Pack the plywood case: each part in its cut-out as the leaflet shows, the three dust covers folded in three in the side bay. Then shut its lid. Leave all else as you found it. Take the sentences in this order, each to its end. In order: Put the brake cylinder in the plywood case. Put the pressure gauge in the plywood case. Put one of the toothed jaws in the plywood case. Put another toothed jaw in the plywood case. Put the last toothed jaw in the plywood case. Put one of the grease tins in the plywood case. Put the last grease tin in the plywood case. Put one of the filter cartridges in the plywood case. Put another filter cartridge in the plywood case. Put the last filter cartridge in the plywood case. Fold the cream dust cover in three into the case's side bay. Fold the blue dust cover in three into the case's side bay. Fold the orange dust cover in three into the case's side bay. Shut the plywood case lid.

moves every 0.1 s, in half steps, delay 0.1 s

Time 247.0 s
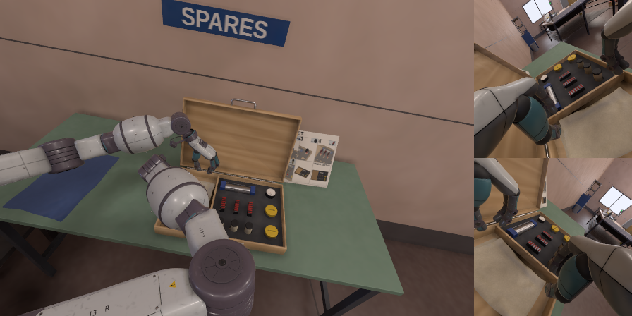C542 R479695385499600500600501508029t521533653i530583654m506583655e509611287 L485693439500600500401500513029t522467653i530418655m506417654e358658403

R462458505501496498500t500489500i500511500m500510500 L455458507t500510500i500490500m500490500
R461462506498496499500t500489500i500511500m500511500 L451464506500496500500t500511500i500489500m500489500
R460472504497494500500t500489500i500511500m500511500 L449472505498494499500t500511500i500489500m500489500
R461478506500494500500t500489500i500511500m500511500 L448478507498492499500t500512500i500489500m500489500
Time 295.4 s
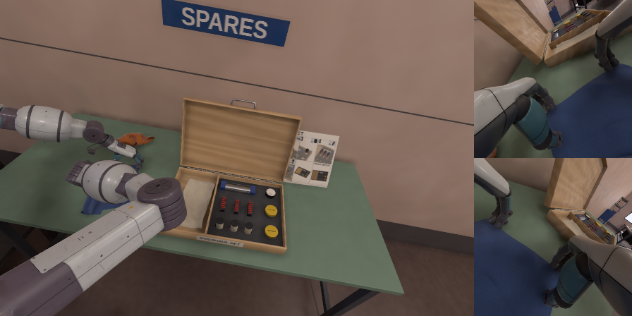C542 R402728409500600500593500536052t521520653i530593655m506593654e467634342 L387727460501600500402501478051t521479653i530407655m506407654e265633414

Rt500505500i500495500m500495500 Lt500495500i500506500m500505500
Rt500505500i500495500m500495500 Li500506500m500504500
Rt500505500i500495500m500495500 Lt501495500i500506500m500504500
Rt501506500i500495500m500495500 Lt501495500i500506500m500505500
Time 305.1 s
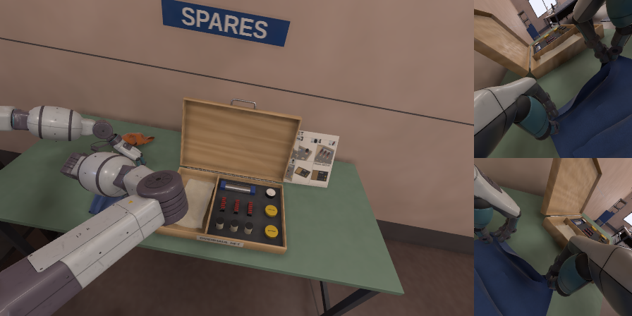C542 R402718409501600500593499536000t520547653i530558654m508558653e468627343 L394727458501600501400500506007t521457653i530428654m506430654e272637416

Li500505500m500505500
Lt500496500i500505500m500505500
Lt500494500i500505500m500505500
Lt500493500i500506500m500505500
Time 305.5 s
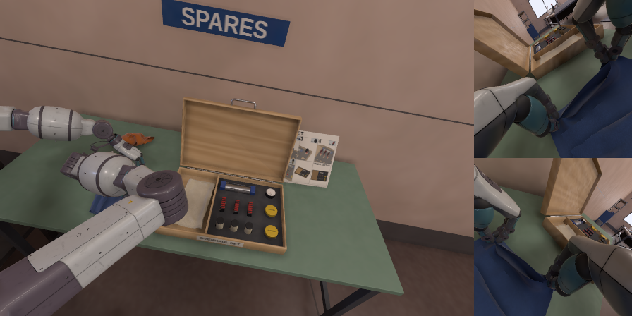C542 R402718409501600500593499536000t520547653i530558654m508558653e468627343 L394727458501600501400501506000t521454654i530434655m506436655e272637416

Lt500496499i500504499m500502499
Lt502480493i499513495m501508496
Lt503465485i498522490m501513493
Lt505457479i498528487m502515492
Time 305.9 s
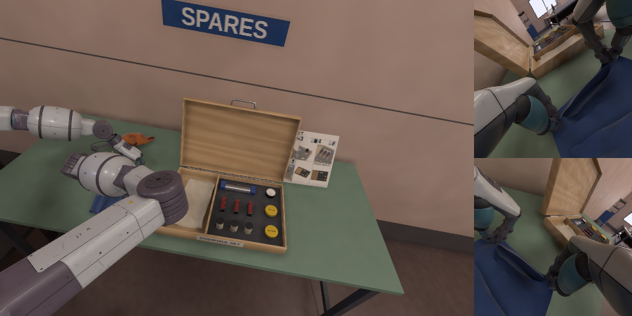C542 R402718409501600500593499536000t520547653i530559654m508558653e468627343 L394727458501600500400501506000t522452654i531436655m505441654e272637416

hold
Lt505461481m503509495
hold
hold
hold
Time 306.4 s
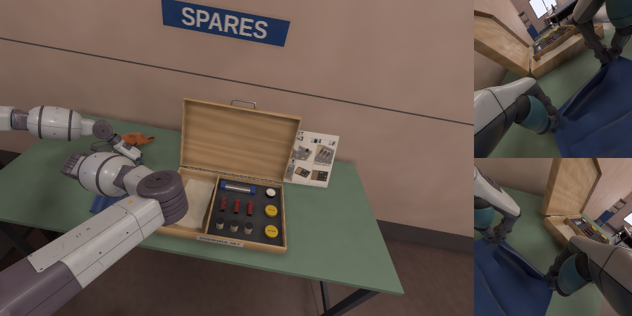C542 R402718409501600500593499536000t520547653i530559654m508558653e468627343 L394726458501600501400501506000t521448653i530436655m505442653e272637416

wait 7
L500508500
hold
hold
hold
L497508500
L497502500
L498494499
L500486500t505462481
L499482502e499484502
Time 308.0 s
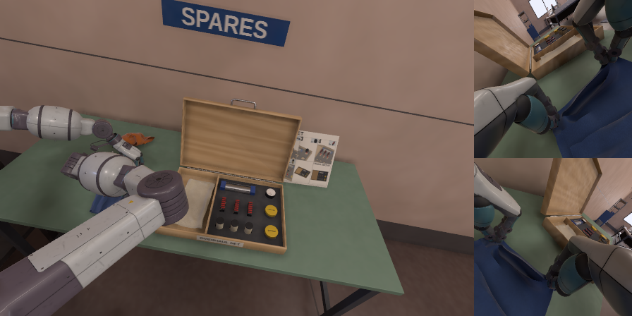C542 R402718409501600500593499536000t520547653i530558654m508558653e468627343 L394725458501600500400501506000t522448653i530436655m505442653e272637416

L500482500
L500482500
L501488498
hold
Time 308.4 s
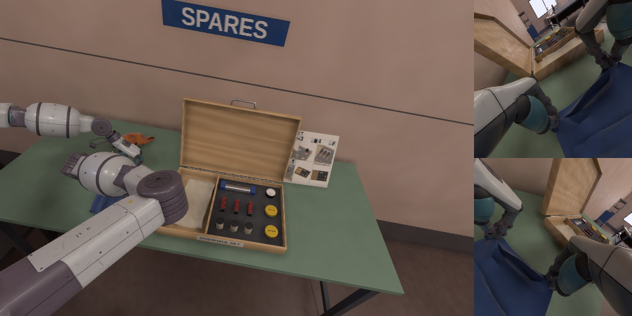C542 R402718409501600500593499536000t520547653i530558654m508558653e468626342 L394721458501600500400501506000t521448653i530437655m505442653e271634416

hold
hold
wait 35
R498482499 L498476503499496502500
R497464498499502502500 L496450505499494502500
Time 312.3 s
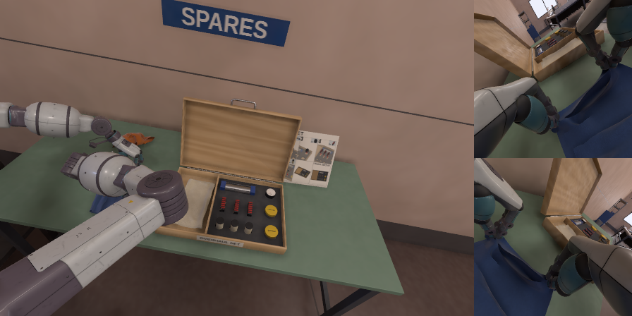C542 R402718409501600500593499536000t520547653i530558654m508558653e468626342 L394721458501600500400501506000t521448653i530437655m505442653e271634416

R496454495 L496434505500492500500
R496456492 L496438502499492502500e486466499
R496452495500502500500e503472500 L499438502499494502500e490466500
R497450498e502468501 L500438503e493470500
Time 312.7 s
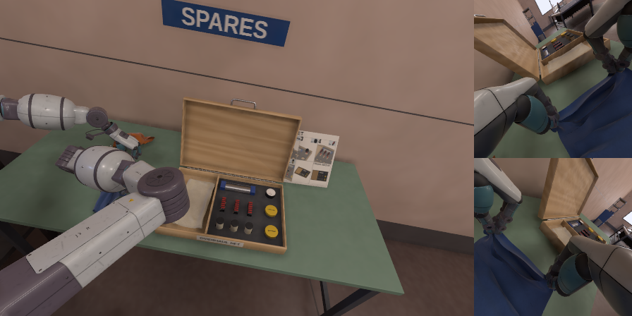C542 R401707408500600500594500534000t520547653i530558654m508558653e469621342 L393707459500600500400500500000t521448653i530437655m505442653e268627416

R498442499500502500500e501466498 L500438503500498500500e491472499
R497440498e501468498 L500438500e493474500
R497428498500502500500e498448499 L500428500500498500500e496472499
R496426495497504500500e493422500 L501424498e494472498
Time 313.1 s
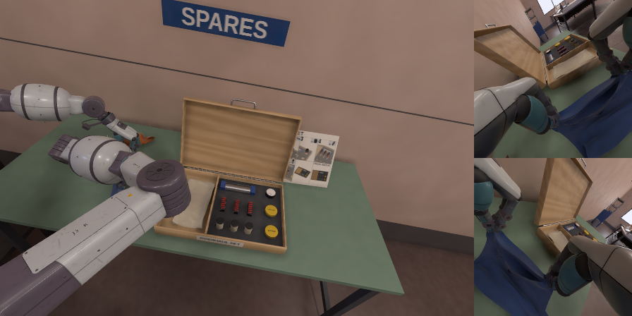C542 R400696408500600501594500533000t520547653i530558654m508558653e470616341 L393695459500600500400500499000t521448653i530437655m505442653e267622416

R498416496e492416497 L501414498e494468498
R496414495498502499500e491412491 L500414497e496466499
R498410496500502500500e489408487 L501410498e498464499
R498406496500502500500e491410486 L504404498
